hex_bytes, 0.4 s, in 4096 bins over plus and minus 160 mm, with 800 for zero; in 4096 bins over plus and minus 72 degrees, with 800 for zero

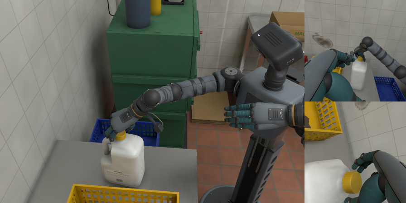R -129 807 754, -20 91 35, -87 0 -49, 61, tips 10 9 124, 25 84 125, 6 85 125, -10 42 58, -22 41 53. L 282 601 655, -35 66 66, 94 26 24, 96, tips 15 12 123, 21 -106 124, 4 -106 125, -13 -107 122, -28 -104 102. Camera 1073, 0 65 76, 100 1 0

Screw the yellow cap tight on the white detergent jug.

7B67EC7647F97FF7F33F98107D98077FA7FD80980180F80480F7E98168007F98127FF8007FF800800800000800800800800800800800800800800800800800800800
